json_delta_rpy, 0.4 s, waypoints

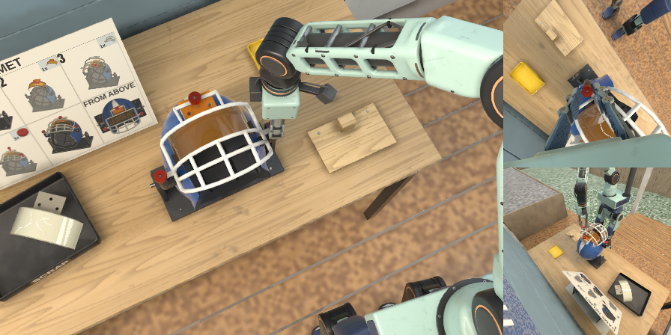R 495 203 1004, 0 1 -100, -96 27 0, 32. Base. Camera 115 366 1976, 30 -9 -95, -29 -96 0

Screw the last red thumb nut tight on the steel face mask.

{"arm": {"position": {"x": 0.2, "y": 0.4, "z": -0.7}, "rotation": {"roll": -0.2, "pitch": -0.3, "yaw": 55.2}}, "base": {"forward": 0.0, "left": -0.2, "turn_left": 0.0}}
